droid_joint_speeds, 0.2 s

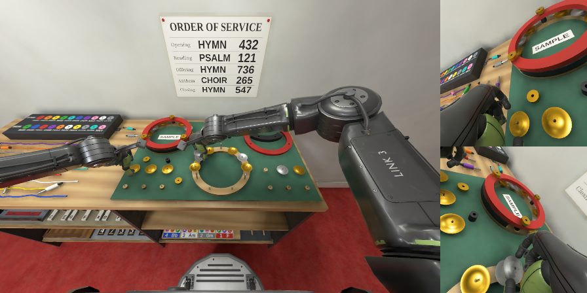R joints 100 9 -113 89 66 -44 62, 513 90 49, 0 1 -100, 82 57 0, 22, tips 17 21 106, 17 73 107, 6 44 64, -10 43 57, -22 41 52. L joints 105 72 -121 122 46 -68 88, 452 350 39, -1 0 -100, -90 -43 1, 31, tips 16 -15 108, 16 -79 108, 6 -43 74, -10 -41 66, -21 -39 60. Torso joints 345. Base. Head 0 46. Camera 103 2 515, 70 0 -72, 0 -100 0

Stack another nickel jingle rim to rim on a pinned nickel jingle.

[-0.10, -0.01, -0.03, -0.02, -0.14, 0.03, 0.07, 0.92, 0.000, 0.000, 0.000, 0.000, 0.000, 0.000, 0.000, 0.000, 0.000, 0.000, 0.000, 0.000, 0.000, 0.000, 0.000, -0.15, -0.03, -0.03, -0.07, -0.15, 0.11, 0.09, 0.67, 0.000, 0.000, 0.000, 0.000, 0.000, 0.000, 0.000, 0.000, 0.000, 0.000, 0.000, 0.000, 0.000, 0.000, 0.000, 0.000, 0.000, 0.000, 0.00, 0.00, 0.00]
